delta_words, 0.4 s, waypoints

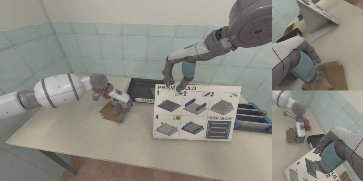R 147 246 331, 0 100 0, -55 0 84, 24, tips 21 35 154, 30 80 155, 6 80 155. L -85 548 453, 0 100 0, -100 0 -3, 27, tips 21 -34 153, 30 -82 155, 6 -81 154. Base. Head 6 40. Camera 588, 0 64 77, 100 0 0

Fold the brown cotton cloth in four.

R open 1t500500500m500500500 L left 1 up 28 away 1 ccw 1 open 19t500511500i500489500m500488500 B500500500
